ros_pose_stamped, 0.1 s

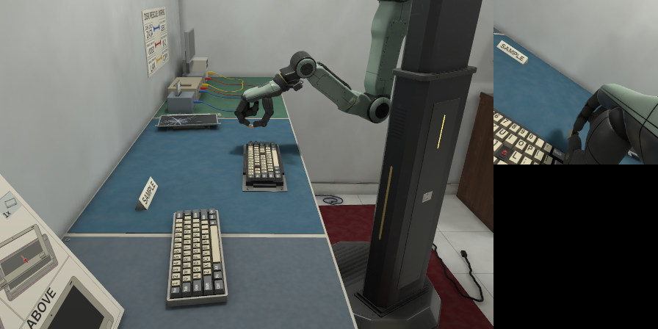R 199 467 90, 6 20 -98, 53 82 20, 2, tips 23 40 129, 25 69 131, 8 54 76, -14 52 67. Base. Camera -861 1119 505, 78 -47 -41, -52 -86 0
pose: {position: {x: 0.1992, y: 0.4670, z: 0.0904}, orientation: {x: 0.280, y: 0.954, z: 0.107, w: 0.001}}
gripper: {position: 0.0023}
thumb: {thumb_x: 0.0226, thumb_y: 0.0398, thumb_z: 0.1287}
index: {index_x: 0.0246, index_y: 0.0687, index_z: 0.1306}
middle: {middle_x: 0.0083, middle_y: 0.0537, middle_z: 0.0757}
ring: {ring_x: -0.0136, ring_y: 0.0519, ring_z: 0.0671}
base: {forward: 0.0000, left: 0.0000, turn_left: 0.000}

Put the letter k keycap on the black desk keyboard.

pose: {position: {x: 0.1469, y: 0.4741, z: 0.0760}, orientation: {x: 0.299, y: 0.954, z: 0.028, w: -0.004}}
gripper: {position: 0.0006}
thumb: {thumb_x: 0.0232, thumb_y: 0.0453, thumb_z: 0.1264}
index: {index_x: 0.0254, index_y: 0.0638, index_z: 0.1282}
middle: {middle_x: 0.0083, middle_y: 0.0537, middle_z: 0.0756}
ring: {ring_x: -0.0136, ring_y: 0.0520, ring_z: 0.0672}
